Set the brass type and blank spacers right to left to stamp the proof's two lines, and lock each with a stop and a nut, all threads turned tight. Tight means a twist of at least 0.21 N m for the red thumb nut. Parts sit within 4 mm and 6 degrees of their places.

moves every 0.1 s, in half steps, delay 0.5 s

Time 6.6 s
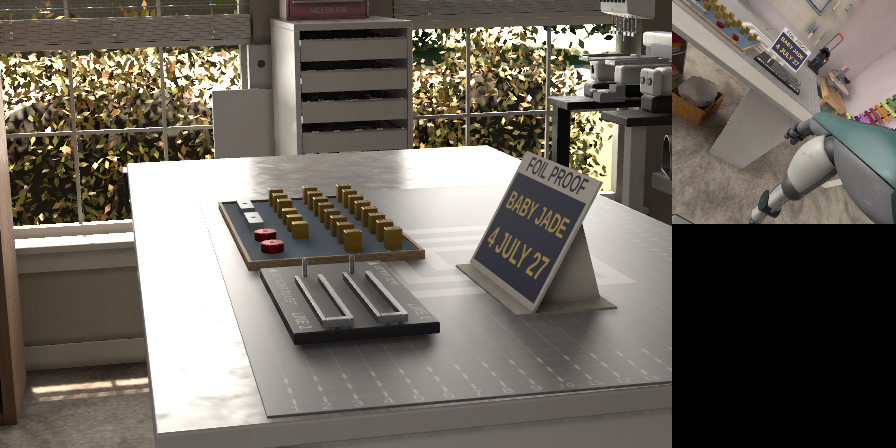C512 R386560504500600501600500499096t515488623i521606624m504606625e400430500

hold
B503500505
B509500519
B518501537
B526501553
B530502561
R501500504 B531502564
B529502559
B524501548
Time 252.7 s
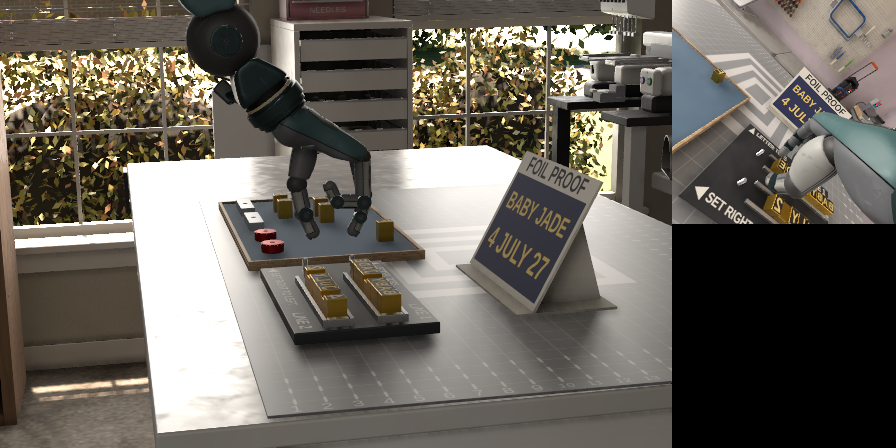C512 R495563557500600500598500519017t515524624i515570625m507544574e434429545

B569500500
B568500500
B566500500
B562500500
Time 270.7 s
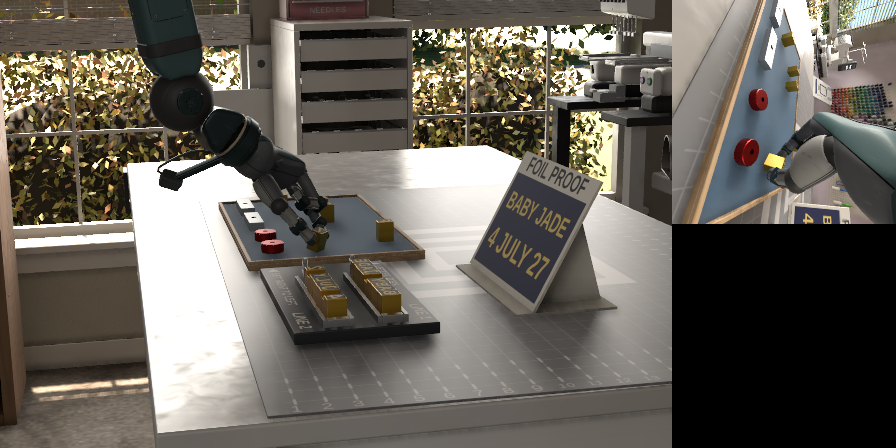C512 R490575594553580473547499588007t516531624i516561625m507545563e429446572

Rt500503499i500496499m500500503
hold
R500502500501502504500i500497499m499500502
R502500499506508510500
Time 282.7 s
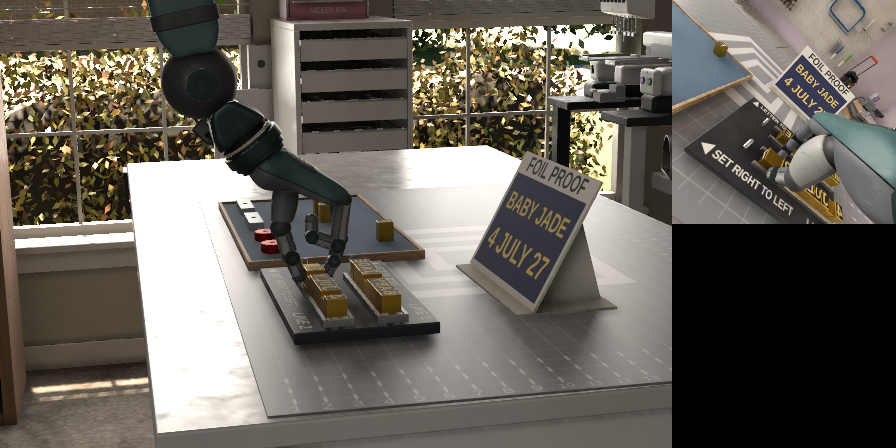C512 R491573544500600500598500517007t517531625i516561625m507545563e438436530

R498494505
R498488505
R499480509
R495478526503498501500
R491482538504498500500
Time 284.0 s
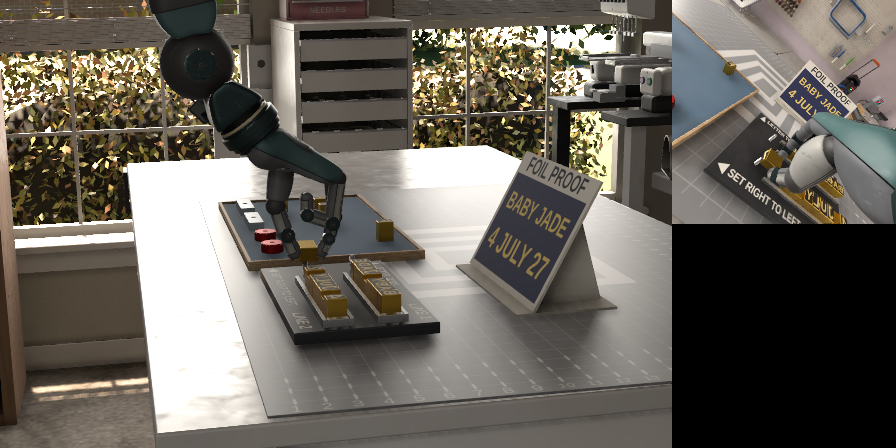C512 R489569552500600503598500519007t516531624i515561625m507545563e436432535

R501508497t499509498i501492498
R501506497
R499506498t501508498i501492498
R500508500t501507498i501493498m500500501
R500510500
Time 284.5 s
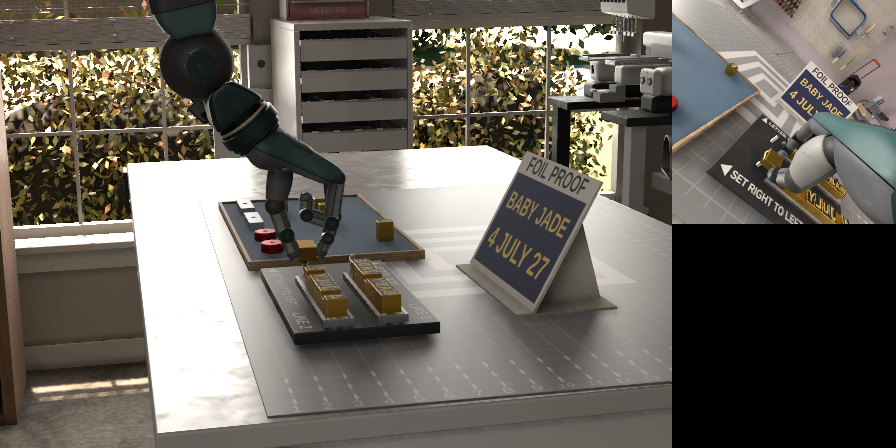C512 R489569552499600503598500519007t515531624i516561625m507545563e436433535

R500508500m500499502
R499508503
R499506503
R499506503m500500501
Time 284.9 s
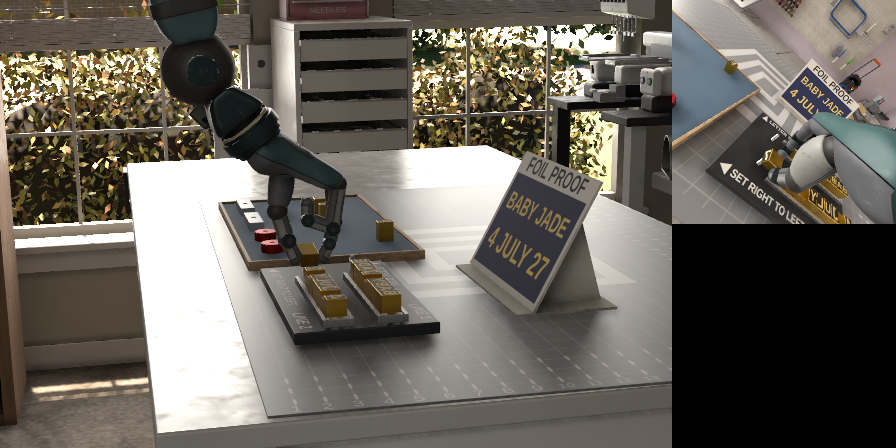C512 R489571552500600503598500519007t514532624i515562626m507545563e437434535

R500506504
R500506504t502506499i501494498
R500506504500500500500
R500506504
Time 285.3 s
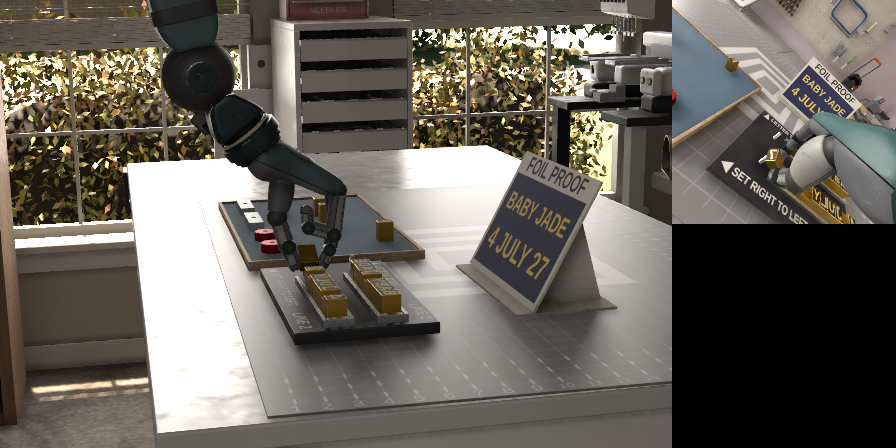C512 R489573552499600503598500519007t514531624i515562626m507544565e437436535

R500506504
R500506504500500500500
R499506503
hold
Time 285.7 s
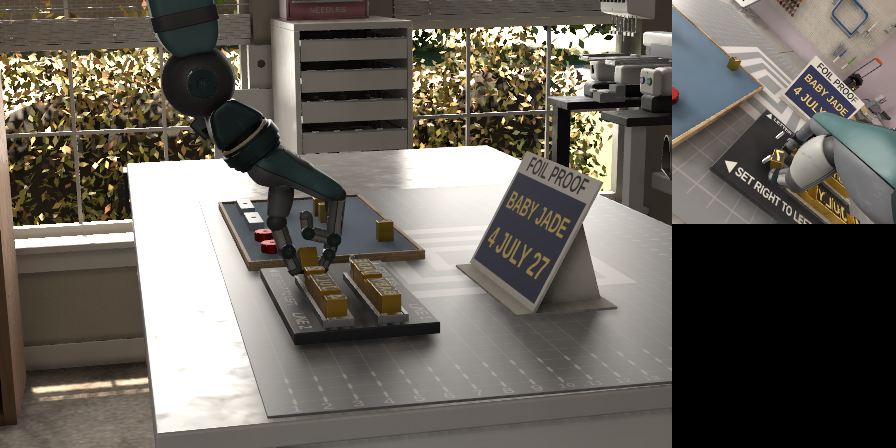C512 R489574553499600503598500519007t514531624i515562625m507544565e437437536

hold
Rt501503499i500497499
Rt500499500i500499500
R500500500t500497500i500502500
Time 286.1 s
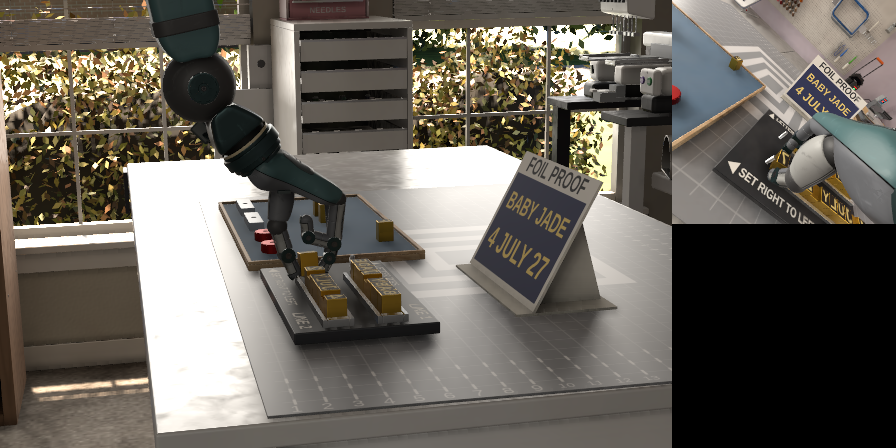C512 R489575553499600504598500519007t514531625i515562625m507544565e437438536

Rt500496500i500504500
Rt500493500i500508500m500500502
Rt501494500m500498504
Rt501495500i500505500m500498504
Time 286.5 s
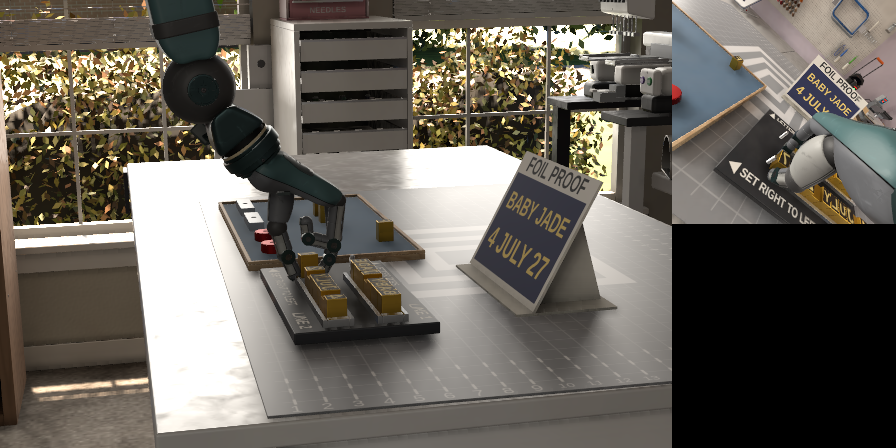C512 R489575553499600504598500519008t514530625i515562625m507544565e437438536

Rt501498500m500500506
Rt500501500
R500498500m499501504
R500496500
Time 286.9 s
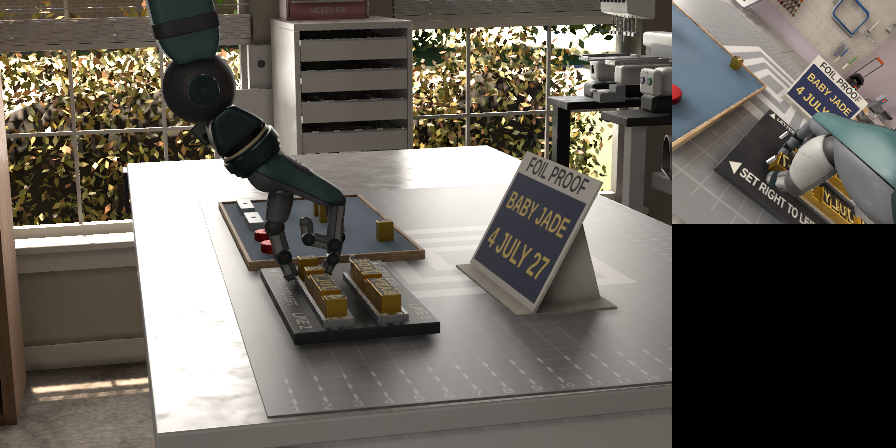C512 R489575553499600504598500519018t515523625i515569625m507543568e437438536

R500492500t500505499i500496499m499500500
R499490498t500506499i500494499m500500497
R499490498t500499500i499499500m500500501
R500494500
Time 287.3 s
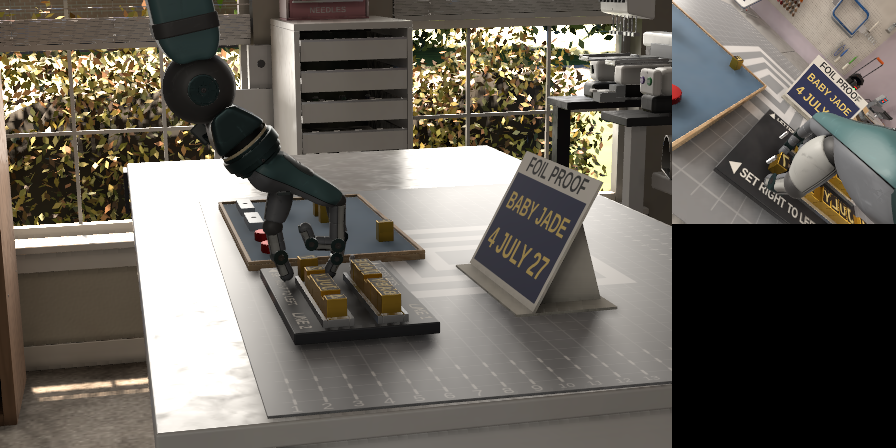C512 R489575553499600504598500519019t515523625i515571625m507543573e437438536

Ri500502501
Rt500499500
Rm500501500
hold
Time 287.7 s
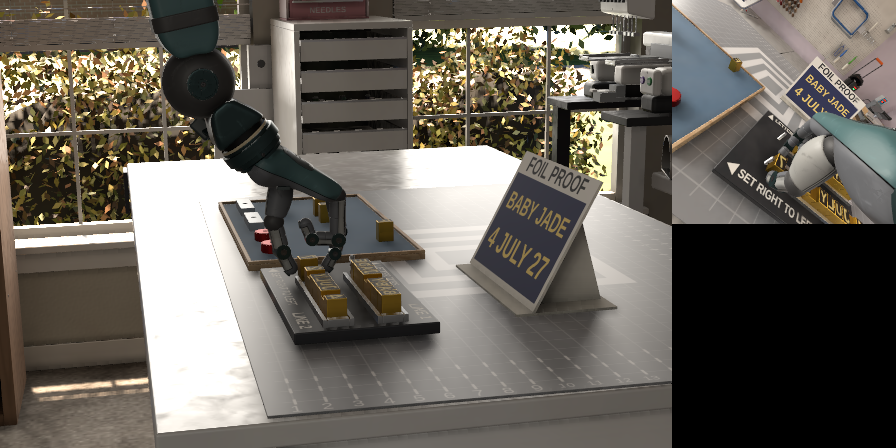C512 R489573553499600504598500519014t515526624i515568625m506543573e437436536

R500500500497496499500t501503500i500496499
R501500502493490499500t501507499i501492498m500500498
R501500502493490499500t500504500i499495500m501500500
Rt500503500m500500501
Rt499502501i499498501m500500501
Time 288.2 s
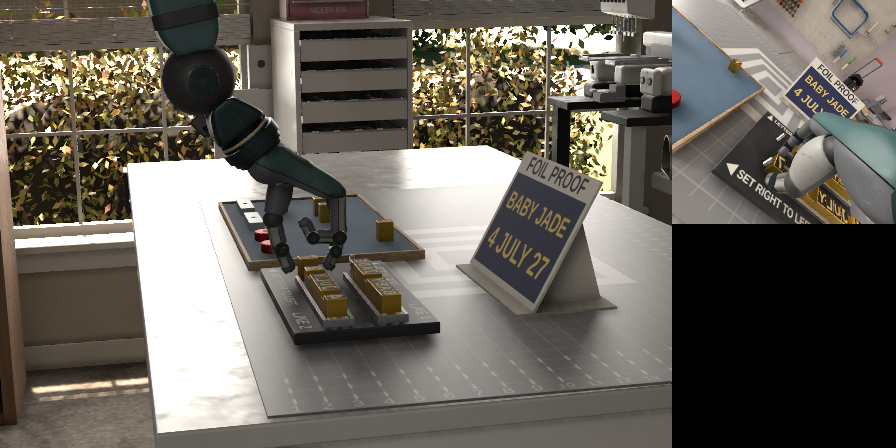C512 R489573553499600504598500519017t515524624i515570626m506544574e437436536

Rt500503500i501495500
Rt500504500i501494500
Rt500502499i500497499
Rt501507498i501493498m500500499
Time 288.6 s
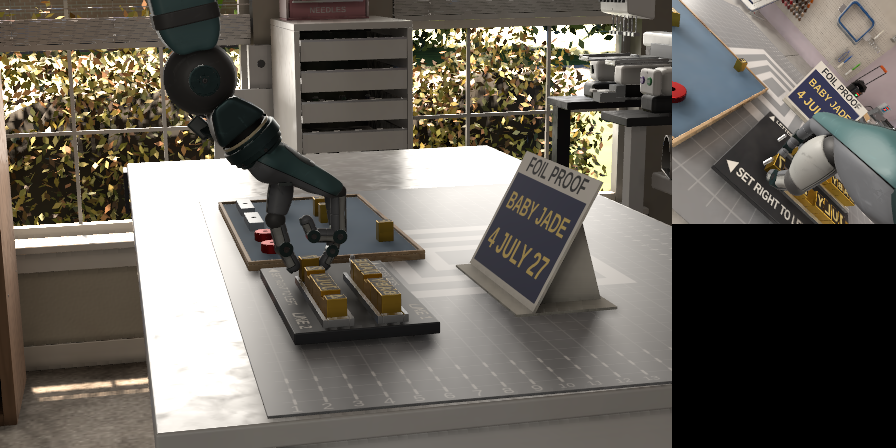C512 R489573553500600500597500525010t515529624i515564625m507544574e437436536

Rt501513496i502489496m500500497
Rt501514496i502487496
Rt501514496m500500497
Rm500500497
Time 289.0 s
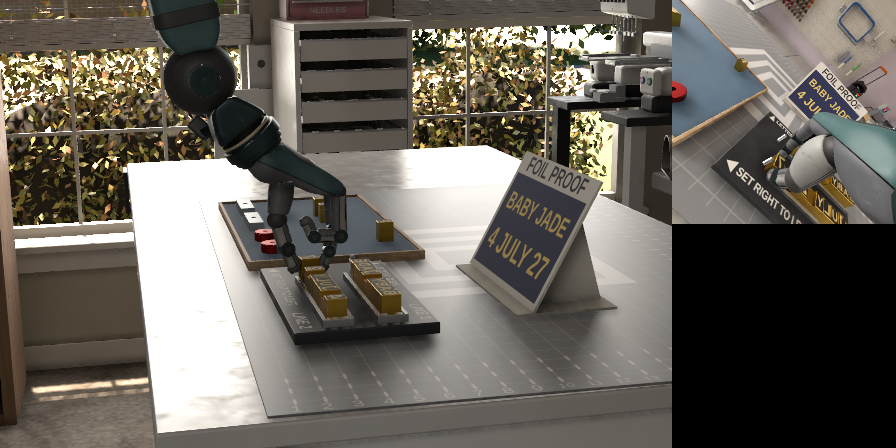C512 R489573553500600500597500525008t515530625i515562626m506544574e437436536

Rm500500497
Rm500500497
hold
Rm500500497
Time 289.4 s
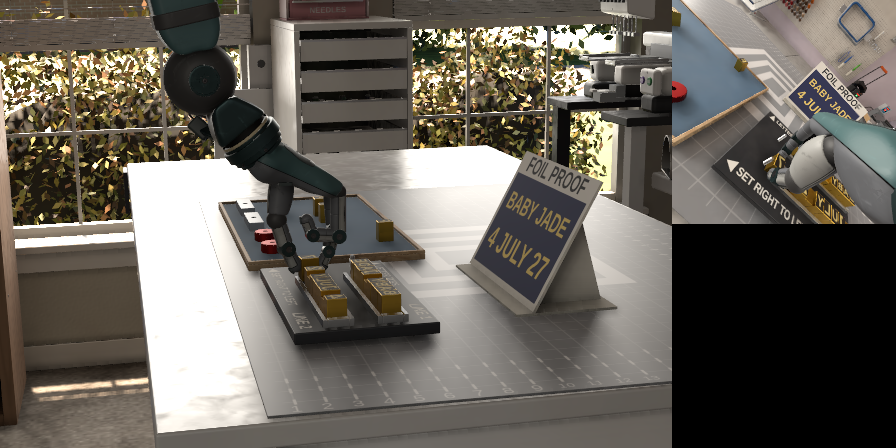C512 R489573553500600500597500525006t515531624i515561626m506544571e437436536

R500496500
R500488500m500500497
R501482491500502500500
R504482473500506500500m500501497
R505488464500508500500
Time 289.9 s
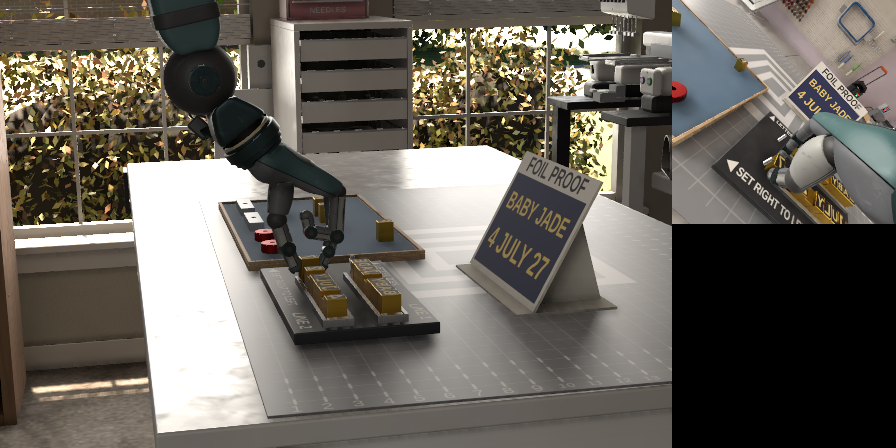C512 R489573553500600500597500525006t515531624i515561626m507544567e437436536

R505494470500506500500
R504498483
R501498493500502500500
hold
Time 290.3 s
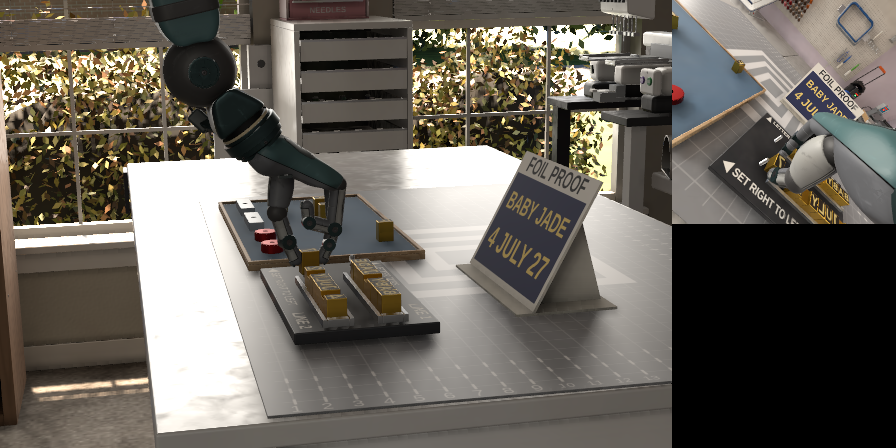C512 R490570550500600500598500522007t515531624i515561626m507545563e437433535

R499500498
hold
hold
R499510496503504501500
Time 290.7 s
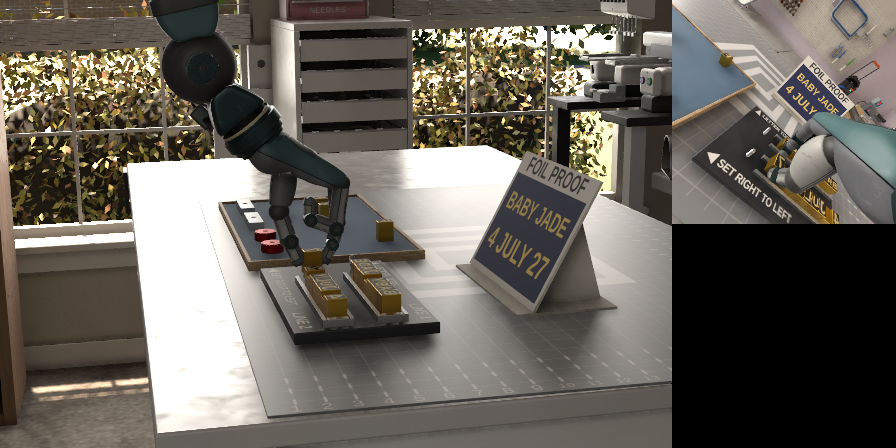C512 R490569547500600500598500519007t515531624i515561626m507545563e437433532

R500518494504508500500
R499516492
R500508494
R500504496
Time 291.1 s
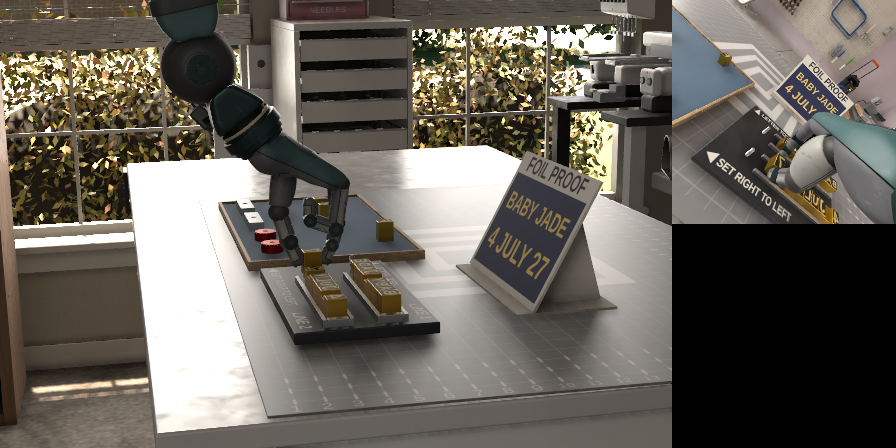C512 R490570546500600500598500519007t515531624i515561626m507545563e437433532

hold
R499502498
hold
R500500500
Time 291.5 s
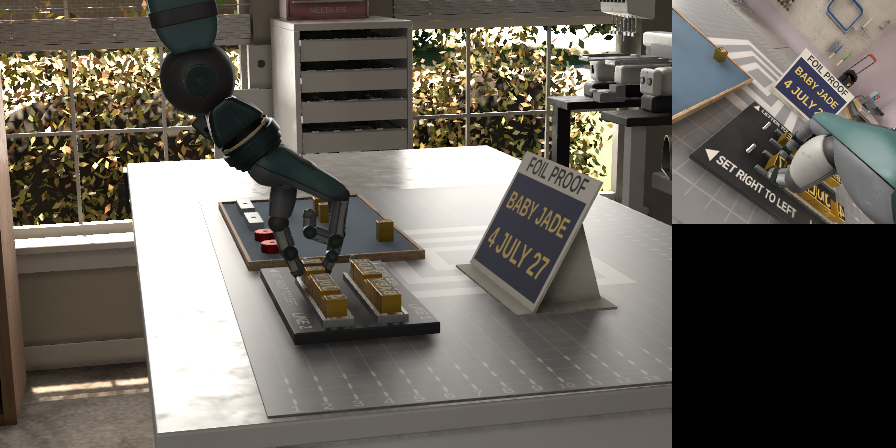C512 R490573545500600502599500516007t515531624i515561626m507545563e438435531

hold
Rt501510498i501490497
Rt500503499i500497499
R500502500t500499500i500501500
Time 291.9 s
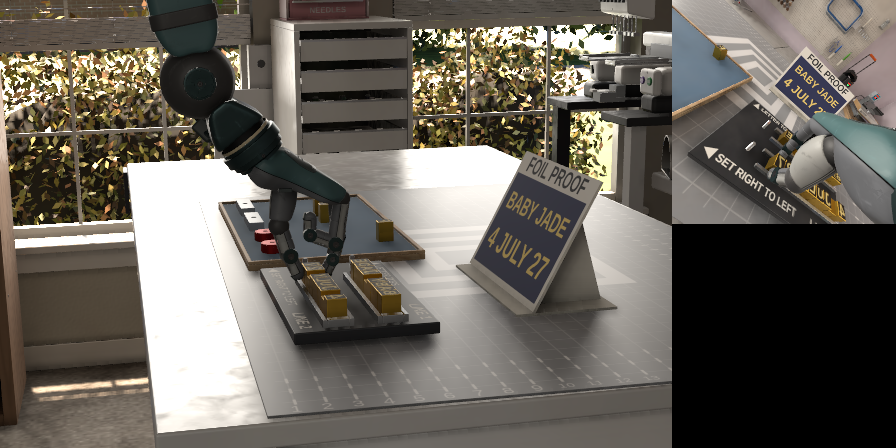C512 R490573545500600502599500516007t515531624i515561626m507545563e438436531

Rt500497500i500503500
Rt500495500i500505500
Rt500493500i500508500m500499505
Rt500496500i500506500m500499504
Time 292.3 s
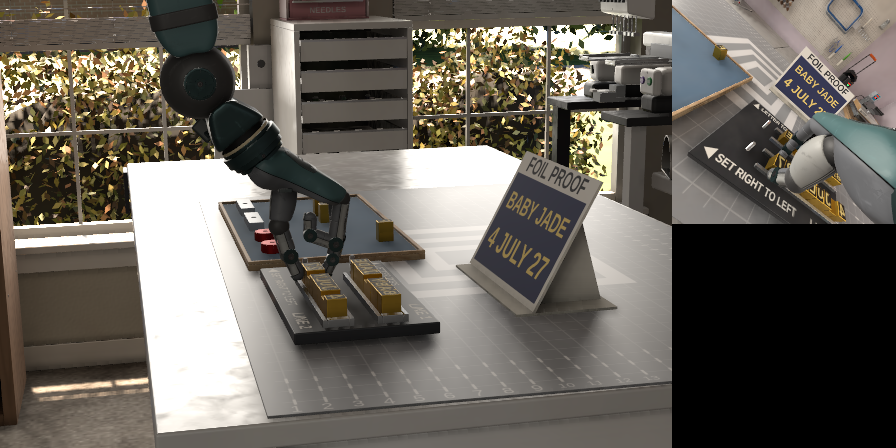C512 R490573545500600502599500516007t515531624i515561626m507545563e438436531

Ri500503500m500498508
Rm500499507
R500496500i500499500m500500506
R498494501m500500502
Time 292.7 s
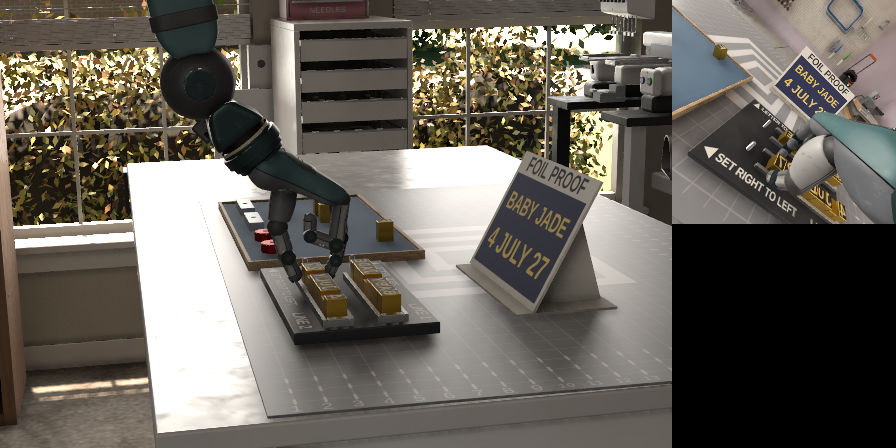C512 R490573545500600502599500516017t515525624i515569626m507544565e438436531

R498488501m500501502
R498478501
R496464500498498501500
R489458500498496501500
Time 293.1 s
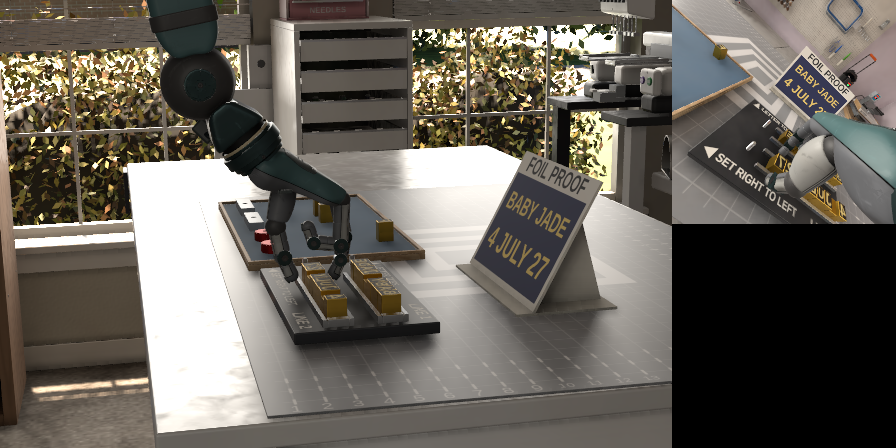C512 R490573545500600502599500516018t515524624i515570626m507543572e438436531

R478466498497496499500
R468480496497496499500
R477490496
hold
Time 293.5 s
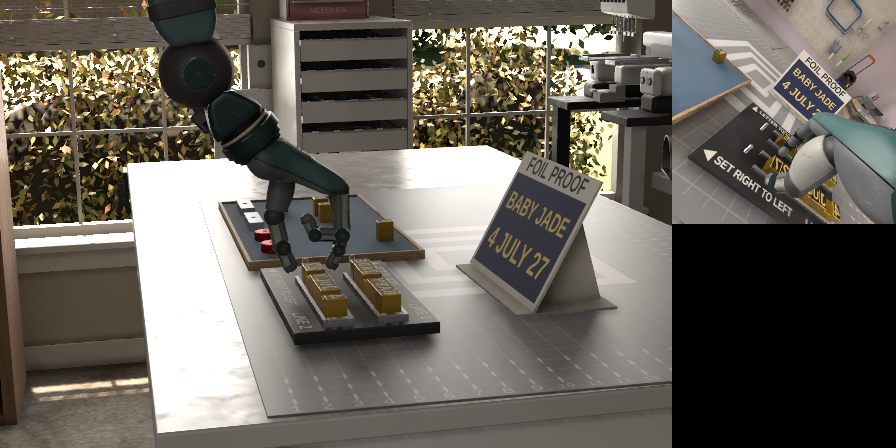C512 R490568545500600501599500516018t515524624i515569626m507544574e437431531

hold
hold
R498500501 B502500500
B510500500
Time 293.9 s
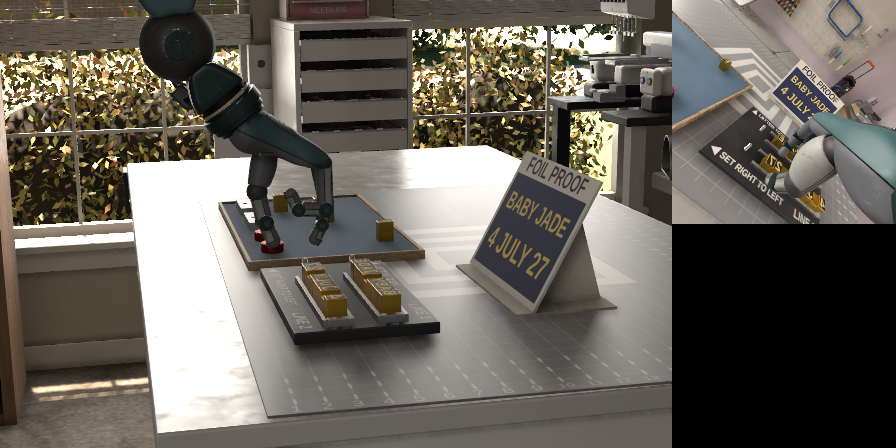C512 R485563544501600500598499519018t515524624i515569626m507544574e435425531

B521500500
B532500500
B541500500
B549500500
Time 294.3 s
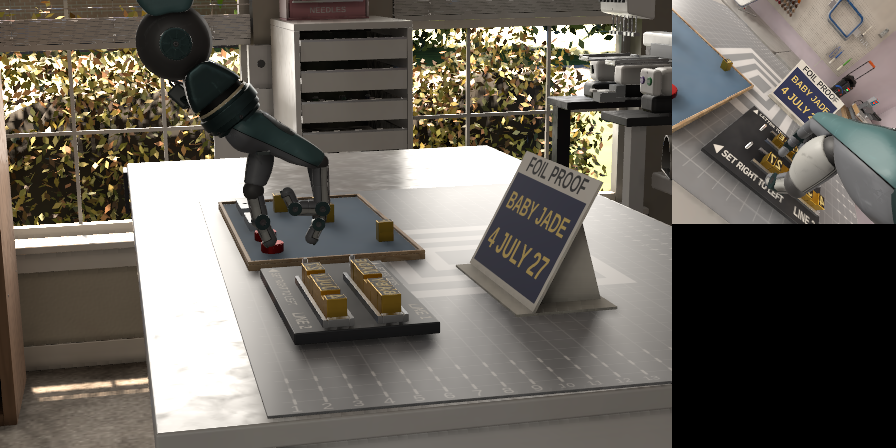C512 R485563544500600500598500519018t515524624i515569626m507544574e435425531

B557500500
B562500500
B566500500
B568500500
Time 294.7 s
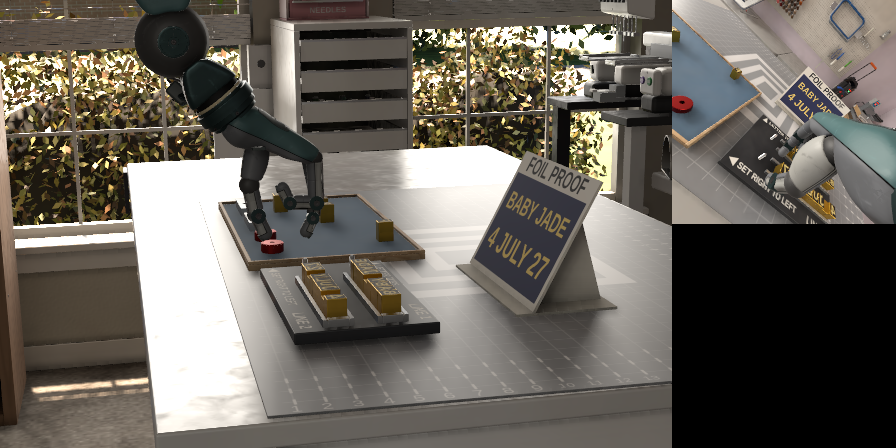C512 R482563557500600500598500519018t515524624i515569626m507544574e433425544

B568500500
B566500500
B563500500
B557500500
